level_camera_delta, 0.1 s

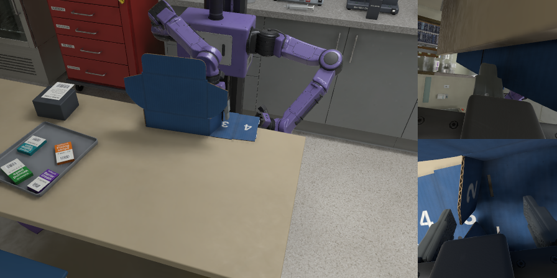R 20 823 1110, 9 95 -29, -96 16 22, 93. L 117 892 1164, -91 -33 -23, 36 -93 -9, 0. Base. Camera 1716, 0 64 76, 100 0 0

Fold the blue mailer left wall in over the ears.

R499519501500500500500 L492500491500499500501 B500500500
